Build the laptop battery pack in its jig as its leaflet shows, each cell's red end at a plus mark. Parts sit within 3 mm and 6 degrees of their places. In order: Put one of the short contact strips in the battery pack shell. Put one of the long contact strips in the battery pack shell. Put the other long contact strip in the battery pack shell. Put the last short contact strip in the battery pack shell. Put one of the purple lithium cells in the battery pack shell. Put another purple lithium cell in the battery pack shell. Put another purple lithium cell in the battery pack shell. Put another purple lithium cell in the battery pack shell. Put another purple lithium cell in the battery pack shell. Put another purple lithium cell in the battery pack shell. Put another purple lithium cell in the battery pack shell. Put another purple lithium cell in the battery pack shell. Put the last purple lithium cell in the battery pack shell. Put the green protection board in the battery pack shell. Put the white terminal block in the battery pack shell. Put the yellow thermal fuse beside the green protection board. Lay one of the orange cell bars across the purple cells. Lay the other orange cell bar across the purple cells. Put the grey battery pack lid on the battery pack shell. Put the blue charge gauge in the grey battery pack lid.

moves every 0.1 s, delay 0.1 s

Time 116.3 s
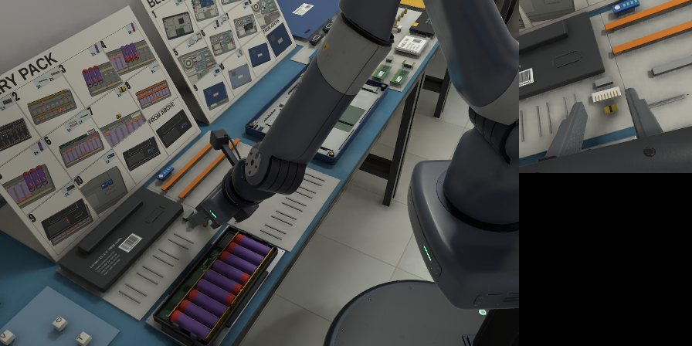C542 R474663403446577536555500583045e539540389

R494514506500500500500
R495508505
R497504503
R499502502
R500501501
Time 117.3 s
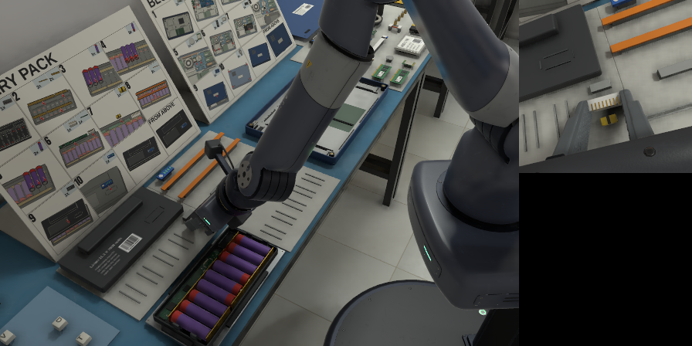C542 R471669405447577536555500583035e533545390

R501498500
R501496500
R501494501498500496500
R501494501495500492500
R500495501493500489500
R500496501492500488500
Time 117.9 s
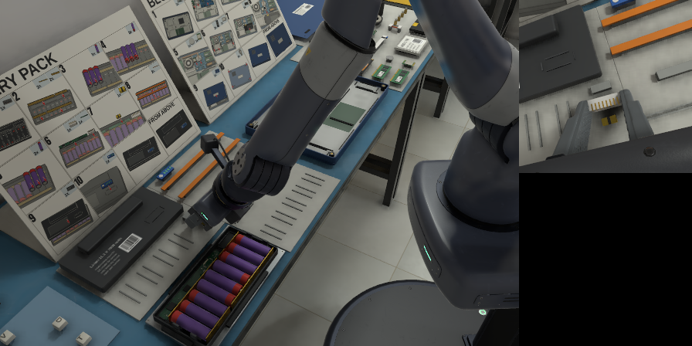C542 R471667405451581533556499583035e535543391

R500497501492500488500
R500497500491499487500
R501498500490499485500
R501498499489499483500
R501498499488499481500
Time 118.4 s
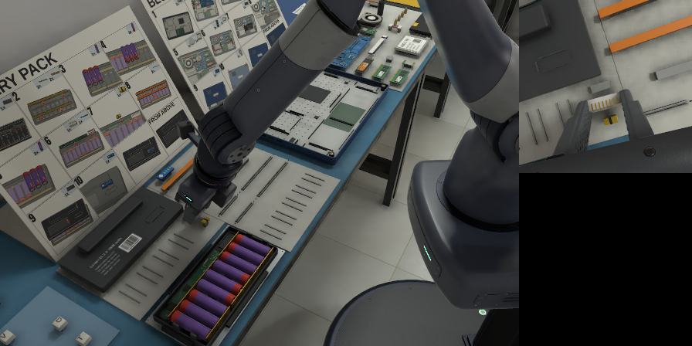C542 R471666406472594519555499583035e536541397

R501498498487499480500
R501499499486499480500
R501500500486499480500
R500501500486500480500
R500502500487500480500
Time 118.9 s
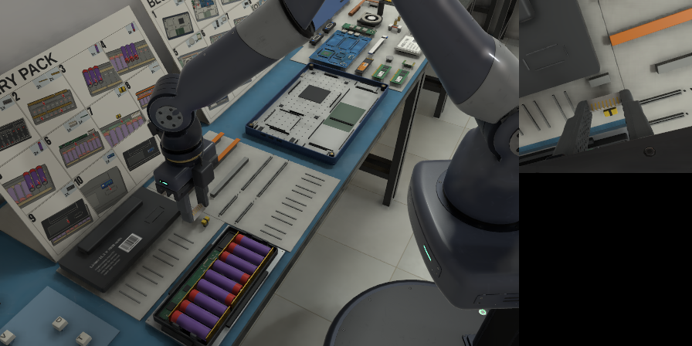C542 R471665405509600496553499585035e528549405

R501503501487499480500
R502503501487499480500
R502503500488499480500
R502504500489500482500
R502505500492500486500
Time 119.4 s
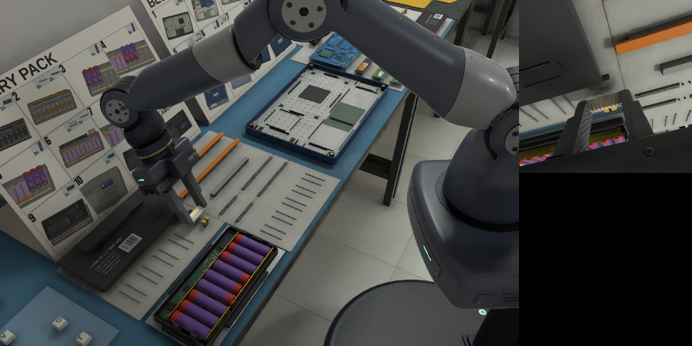C542 R471667405544586473552500585035e515570412

R501505500495500491500
R501504500
R501503501499500499500
R501502500
hold
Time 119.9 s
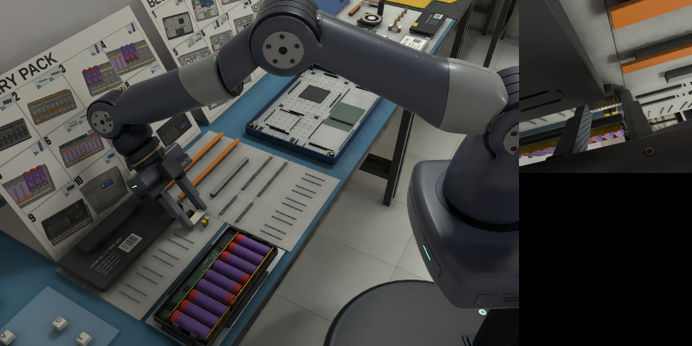C542 R471669405556575466552500585035e511583414

hold
R501501500501500500514
R501501500500500500511
hold
hold
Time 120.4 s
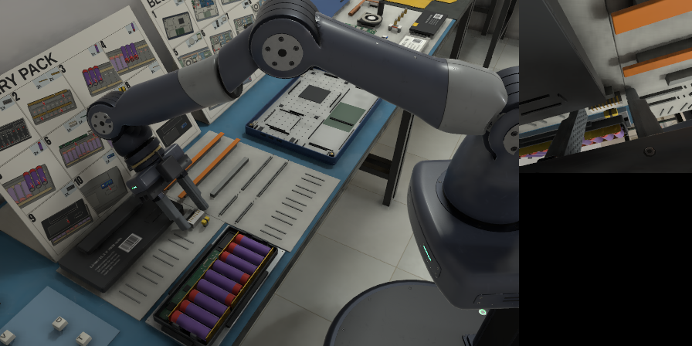C542 R471670405556575466552500585046e511584414

R500497500
R498491502
R496485504502500503500
R495481505507500511500
R495480504512500519500
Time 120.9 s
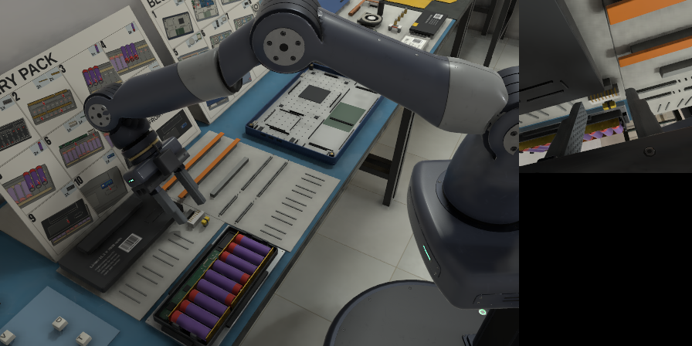C542 R469666406554578468552500585046e511582414

R498484502516500526500
R501490500517500529504
R505495498516500527500
R506499497513500521500
R506500496509500515500
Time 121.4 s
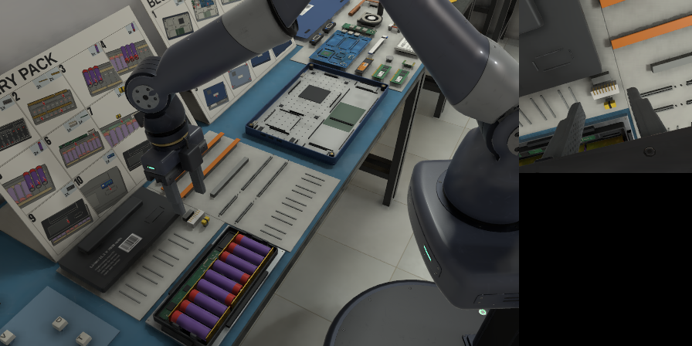C542 R470660406511599493552500585050e527551407

R505500496505500509500
R504501498
R503501499
R501500499500500500500
R501499500
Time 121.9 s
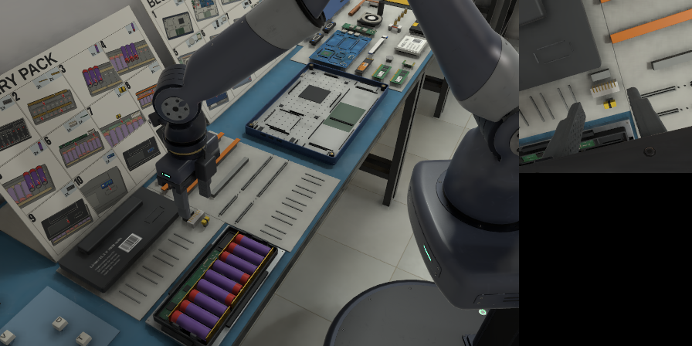C542 R471661405500600500552500585050e533544403

hold
hold
R500503501500500500494
R500507502
R500512502500499500500
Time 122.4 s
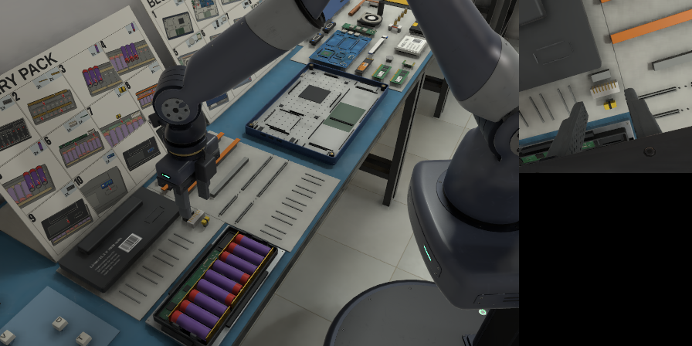C542 R471662405500600500552500585044e533545403

R500514502
R500513501
R501509500
R501505500
R501502500
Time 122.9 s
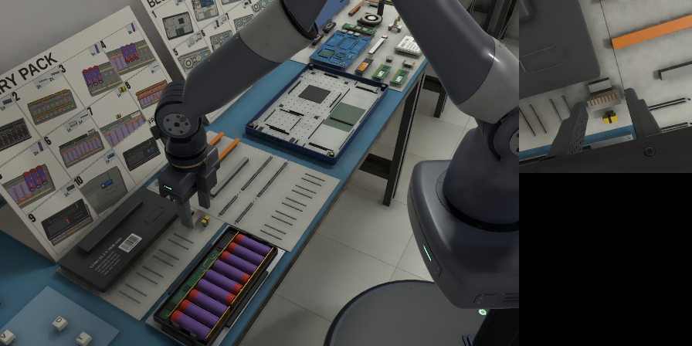C542 R471668406500600500551500586044e530548404

R501501500
R501501499
hold
hold
R501499500500500500460
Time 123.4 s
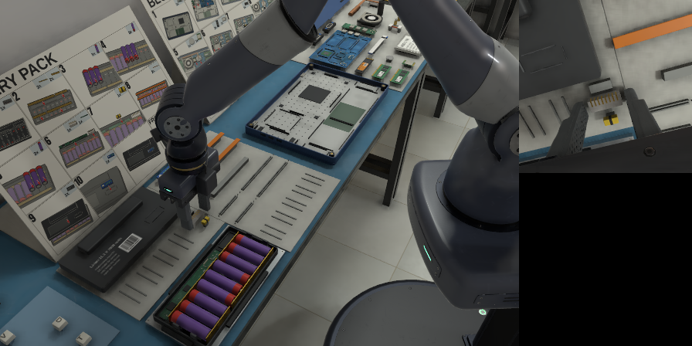C542 R471669405500600500551500586044e529549403

R501499500500500500460
R501499501500500500460
R501499501500500500490
R501498501500500500490
R500494500500500501490
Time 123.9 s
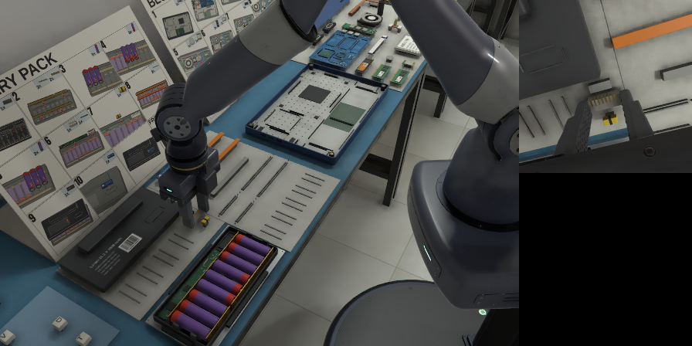C542 R471669405501600500551500586035e529549403

R501489500
R506480497500500500500
R511473492
R523478481
R532487474
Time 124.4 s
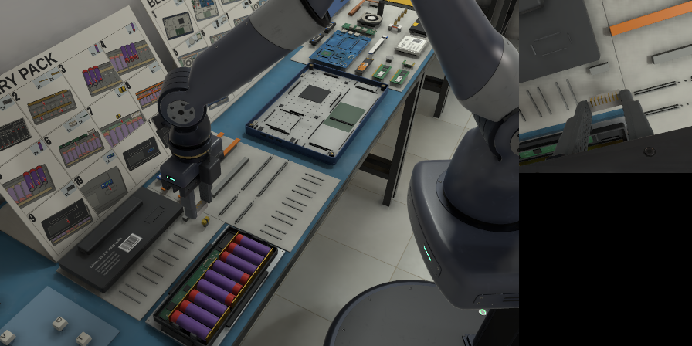C542 R474660403500600500551500586035e534543402

R529497475
R521503481
R513508488
R507509494500501500500
R503507498
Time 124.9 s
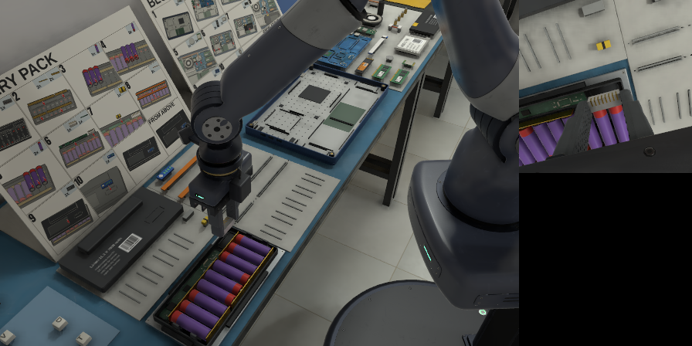C542 R486660392500600500552500586035e541537397

R500503500
hold
hold
hold
R500502500
R500505500
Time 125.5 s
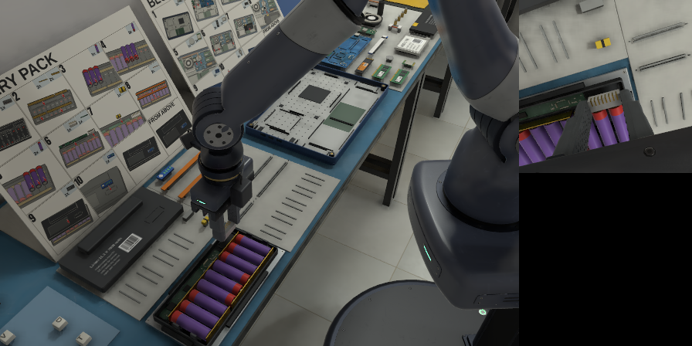C542 R486662392500600500552500585035e540538396

R500507500
R500508500
R501506500
R501503500
R501502500
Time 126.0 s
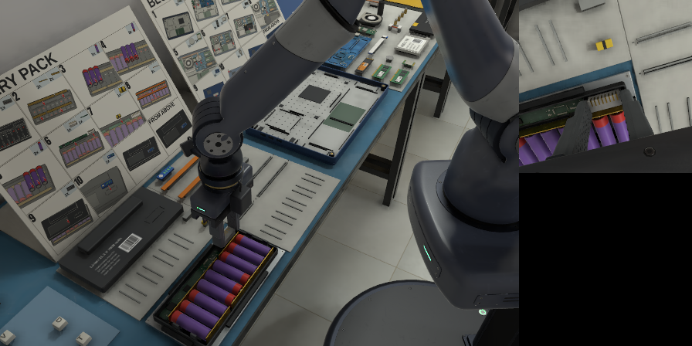C542 R486666392500600500552500585035e538540396

R501502501
hold
R500501502
R500501501
R500501500
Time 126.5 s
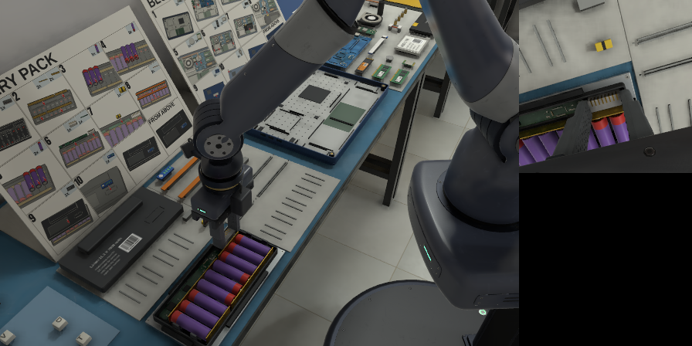C542 R486667392500600500552500585035e537541396

R501502500500500500500
R501502501
R501503501
R501503501
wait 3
R500500501
hold
hold
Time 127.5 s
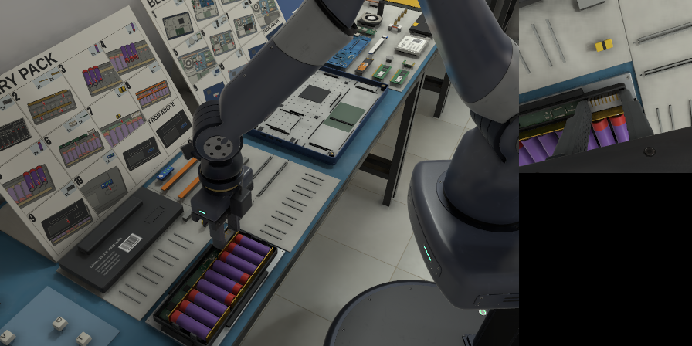C542 R486667392500600500552500585035e537541396

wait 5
R501499501500500500514
R501500501500500500505
R501500501
hold
R500499500
R501495500
